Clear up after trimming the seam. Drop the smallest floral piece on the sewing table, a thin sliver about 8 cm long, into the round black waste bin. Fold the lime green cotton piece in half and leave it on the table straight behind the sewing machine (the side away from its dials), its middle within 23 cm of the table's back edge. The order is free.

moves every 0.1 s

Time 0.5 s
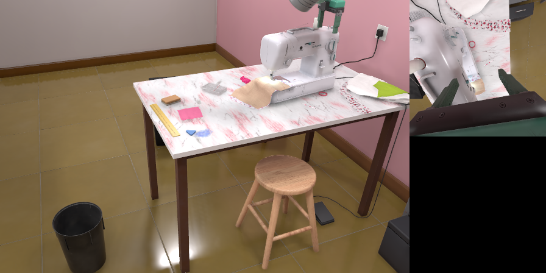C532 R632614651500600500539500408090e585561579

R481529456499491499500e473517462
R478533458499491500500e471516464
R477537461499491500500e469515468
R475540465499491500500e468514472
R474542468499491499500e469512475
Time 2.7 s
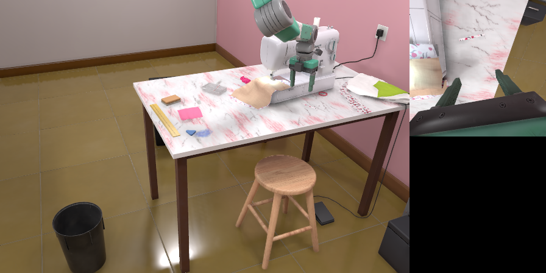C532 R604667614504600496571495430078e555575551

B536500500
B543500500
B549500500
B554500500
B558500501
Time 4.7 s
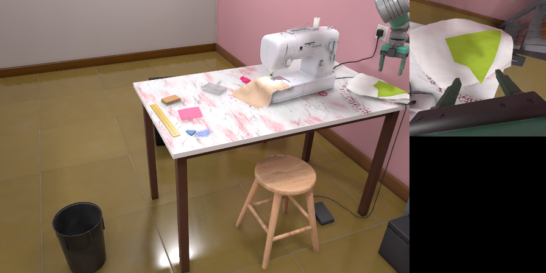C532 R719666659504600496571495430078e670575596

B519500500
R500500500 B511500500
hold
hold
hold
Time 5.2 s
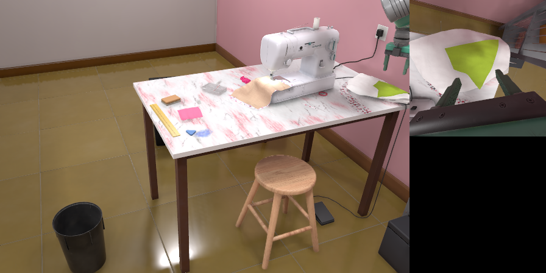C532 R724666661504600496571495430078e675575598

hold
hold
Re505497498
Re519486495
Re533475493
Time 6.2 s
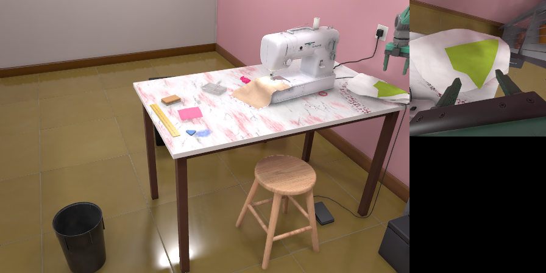C532 R724667661504600496571494430078e698557597

hold
hold
hold
hold
R499511500
R498522499
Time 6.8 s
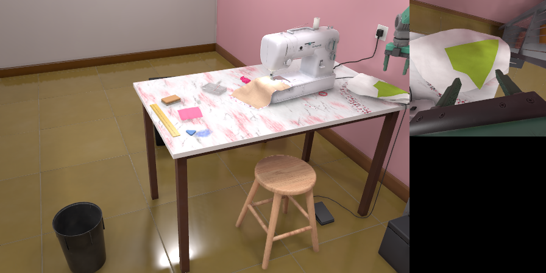C532 R724668661504600496571494430078e701555598

R497531499500501500500
R499534498
R499533498
R499529499e489518512
R499523499e485519509
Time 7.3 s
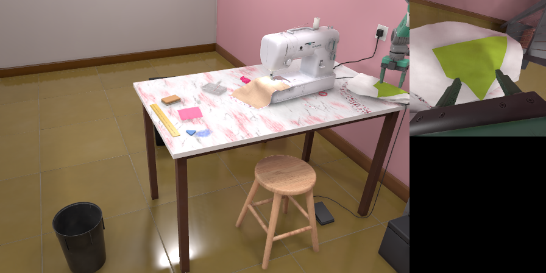C532 R723684660504600496571495430078e697565605

R499519500
R500511500
hold
hold
hold
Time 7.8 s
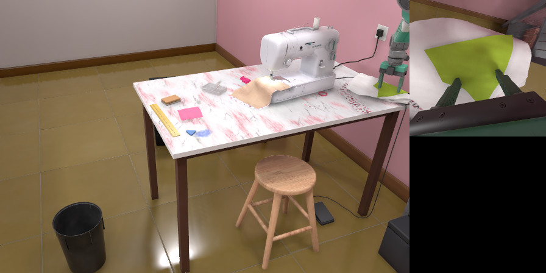C532 R723689660504600496571495430078e694569608

hold
hold
hold
hold
R500501500
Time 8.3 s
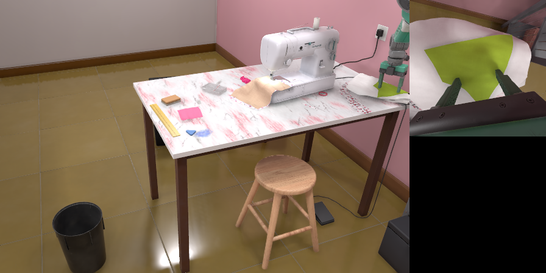C532 R723689660504600496571494430078e694569608

R500503500
R500504500
R500504500
R500504500
R500504500
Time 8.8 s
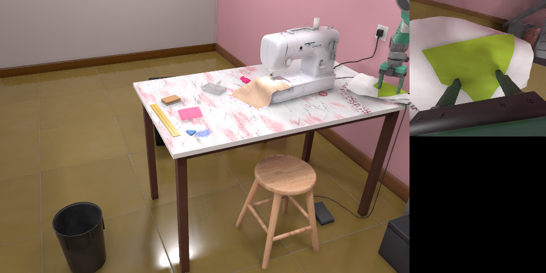C532 R723691660504600496571495430078e694570609

R500504500
R500504500
R500499500
hold
hold
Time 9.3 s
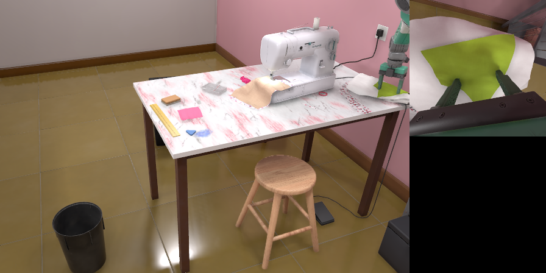C532 R723691660504600496571495430078e693570609

hold
hold
hold
hold
R500500500500500500492
R500501500
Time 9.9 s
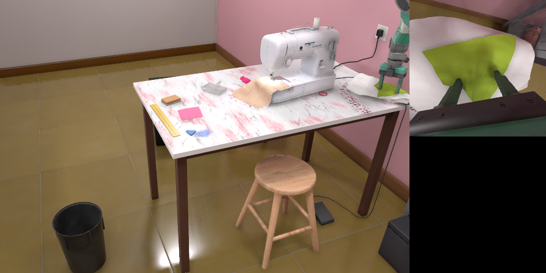C532 R723691660504600496571495430070e693570609

R500501500500500500503
hold
R500500500500500500490
R499500500500500500490
R500501500500500500494
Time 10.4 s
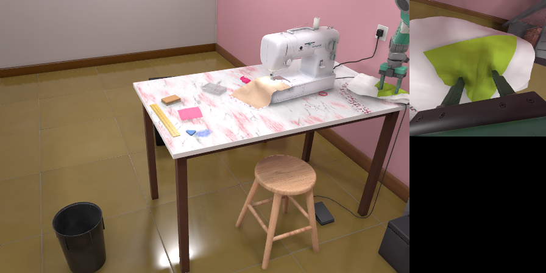C532 R723691660504600496571495430063e693570609

hold
hold
R500500500
R500500500500500500490
hold
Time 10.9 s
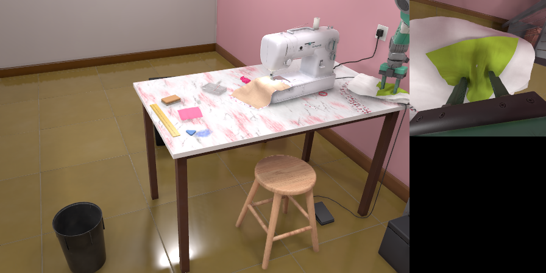C532 R723691660504600496571495430049e693570609

R500501500500500500497
hold
hold
R500500500500500500490
hold
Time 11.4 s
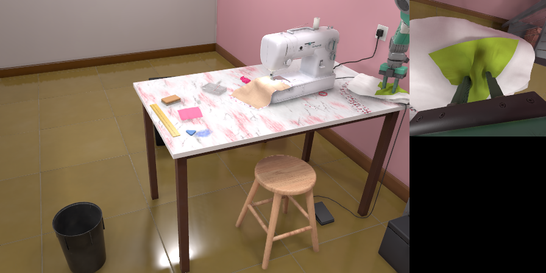C532 R723691660504600496571495430036e693570609

R500500500500500500497
hold
R500501500500500500490
R500501500500500500490
R500501500500500500496
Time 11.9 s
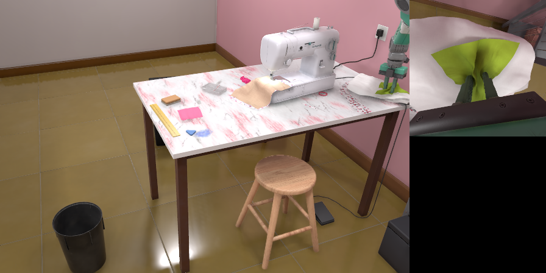C532 R723692660504600496571495430024e693570609

hold
R500500500500500500494
R499497500
R499493500
R500493499
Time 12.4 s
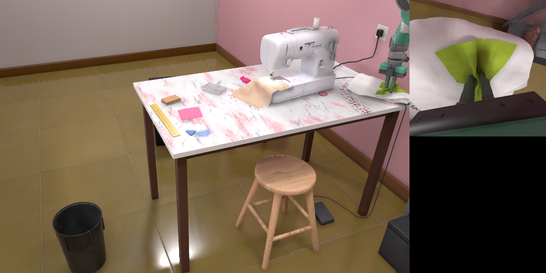C532 R723690660504600496571495430014e693570608

hold
hold
R500500500500500500493
R500500500500500500493
R500500500500500500493
hold
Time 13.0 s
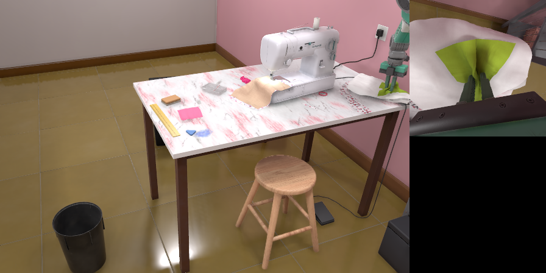C532 R723689660504600496571495430014e694569608

hold
hold
R500500500500500500495
hold
hold
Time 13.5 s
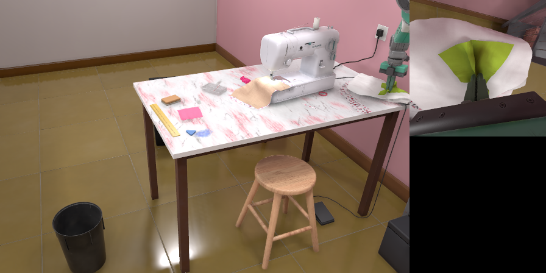C532 R723689660504600496571495430002e694569608

hold
hold
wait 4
R500489500
R500477500
R501467500
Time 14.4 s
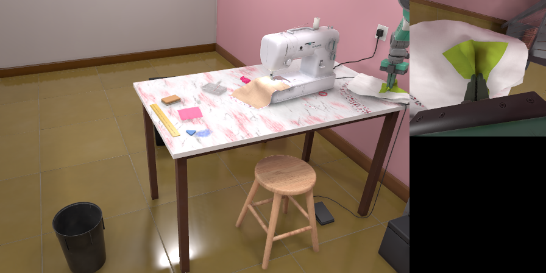C532 R723685660504600496571495430002e694567605

R500465500
R500469500
R499477500
R499487501
R500495500e503495498
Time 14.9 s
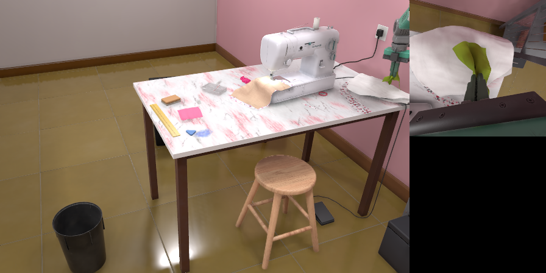C532 R723672660504600496571495430002e695561598

hold
hold
hold
hold
hold
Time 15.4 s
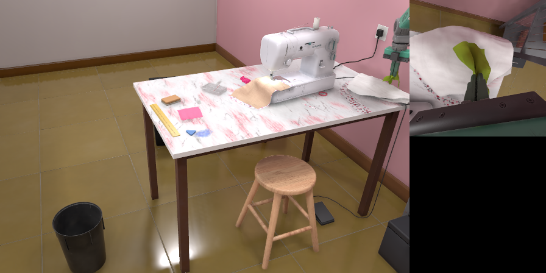C532 R723671660504600496571495430002e696560598

hold
hold
R494499512500498500500
R488499526500495500500
R482499541500493501500
R478498548500491501500
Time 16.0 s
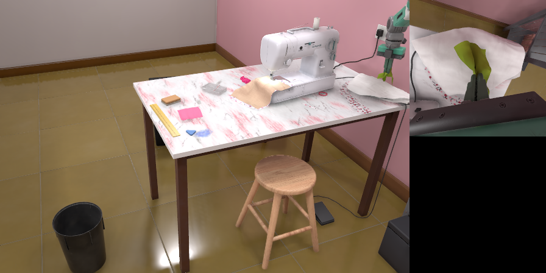C532 R718671671503600496576495435002e698563603

R475498554501490501500e509512534
R474498554501490501500e509512537
R475498554501490502500
R474498554500490502500
R475498554500490501500
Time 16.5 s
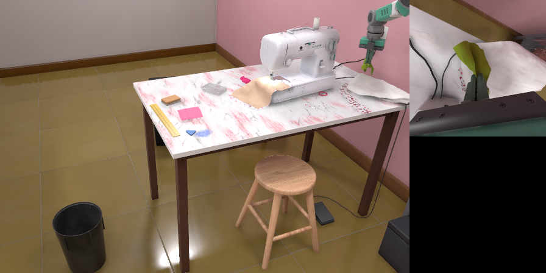C532 R705670699501600497586498449002e701569622

R475498555501490501500
R475498554501490501500e499508547
R475498554501490501500e498506549
R475497554501490501500e496505550
R474498553500490501500e493504551
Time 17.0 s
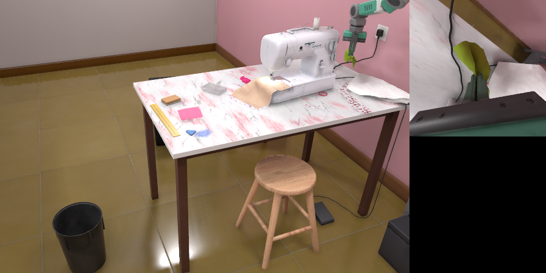C532 R692669726500600498594500465002e700574647

R472497553501490501500e490501552
R469498551501490502500e487499551
R465498547501490502500e485498549
R461499543501490501500e482498546
R455499537501490501500e480498541
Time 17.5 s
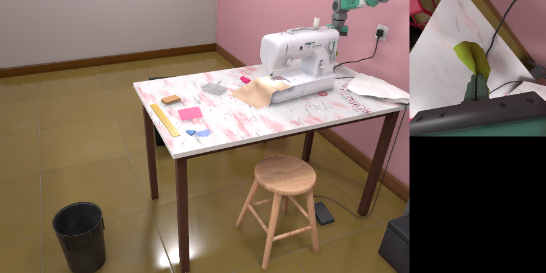C532 R677668748498600498598502480002e693573672

R449500529501490501500e478499535
R445500519501490501500e478501527
R442501510501490502500e479503520
R442502501500490502500
R442502494500490501500
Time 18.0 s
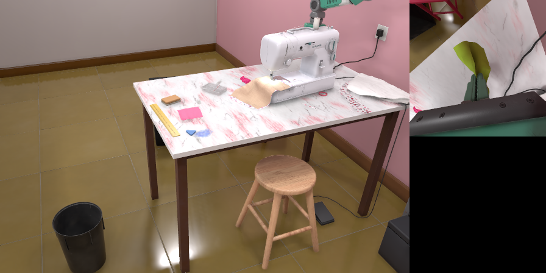C532 R646669757496600498600504500002e682574685

R443502487500490501500
R443503481500490502500e485508501
R444503479501490502500e485507501
R444502479501490502500e483507502
R444502479500490502500e480507504
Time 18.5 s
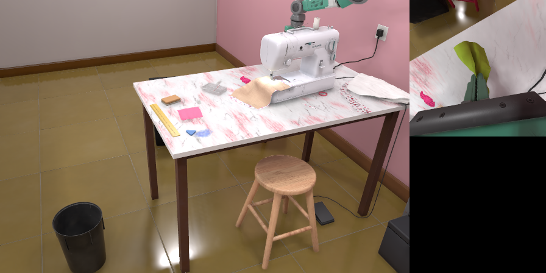C532 R618670747494600498598506517002e673578687

R444503479500490502500e477507506
R445506479500490502500e474506506
R449510481500490502500e472505506
R466521487500492503500e475505504
R486531495499494504500e481505502
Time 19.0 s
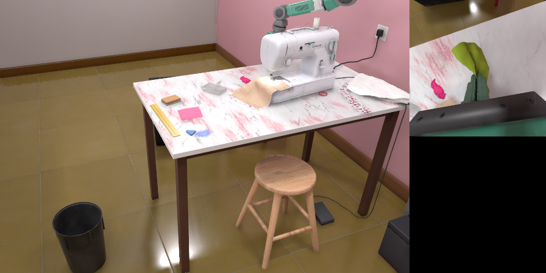C532 R595676739491599496594510532002e660581690

R507533502498497506500e490504499
R517529507498499508500e497503497
R523524508497500509500e499501498
R523520508497500509500e499500500
R522515508498500508500e498499502
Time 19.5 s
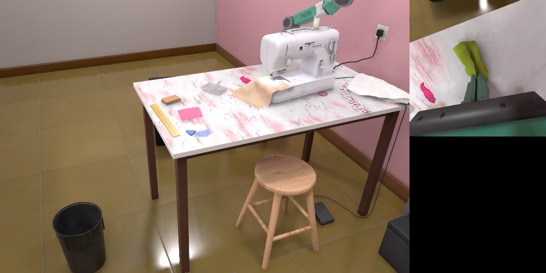C532 R602689741478597492591523533002e657582689

R521512508498500507500e497498503
R519510508498500507500e495498505
R516508506498500506500e494497506
R510504503
R504501502
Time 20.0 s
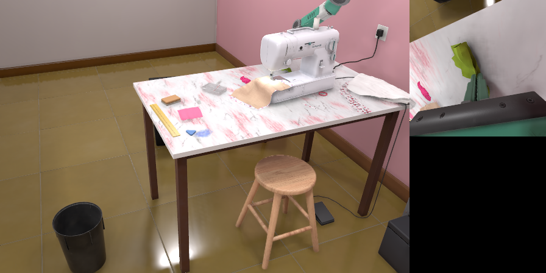C532 R611693745468594489588534532002e655581692

hold
hold
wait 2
R500500500500500500513
hold
hold
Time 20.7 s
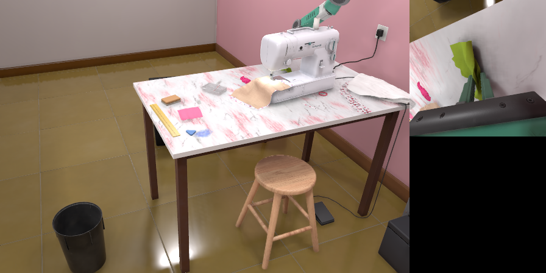C532 R611694745468594489588534533015e655581692

hold
R503499501
R509496502499500501500
R515493504
R520492506
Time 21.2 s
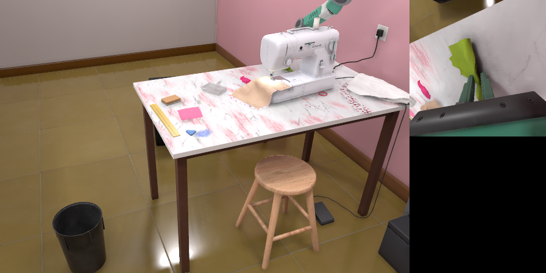C532 R615692746467594488588535532015e657580692

R520491501499500498500
R519489494497500495500
R513487483494499491500
R506486474491497487500
R499493471491497485500
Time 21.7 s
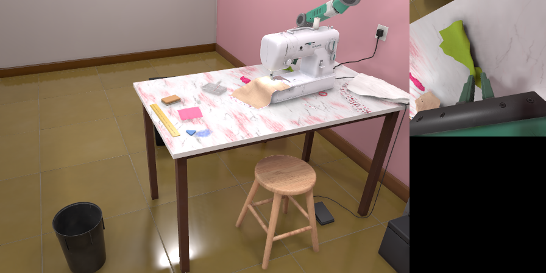C532 R622686739481596479592525532015e665580688

R496508476493498486500
R494519484496498488500
R494522490497499490500
R498512497499499494500
R503495504502500498500e506497503
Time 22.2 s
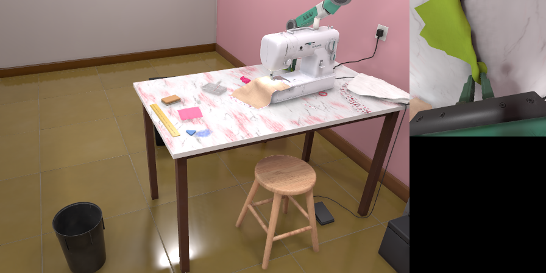C532 R620692733498596474594511533015e656580692

R510477510505500501500
R513464515506500502500
R514459516507500503500
R513458516507501503500
R512465513506501502500e530492491
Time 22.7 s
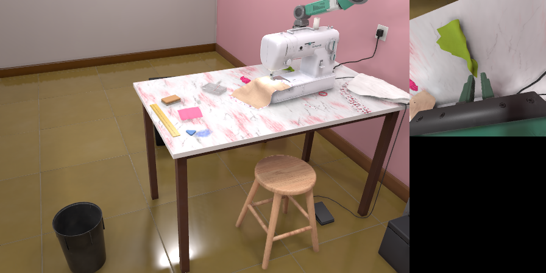C532 R626674740494599485594511533015e673578687

R508474510505500502500
R506484507
R503493503
R500498501
hold
hold
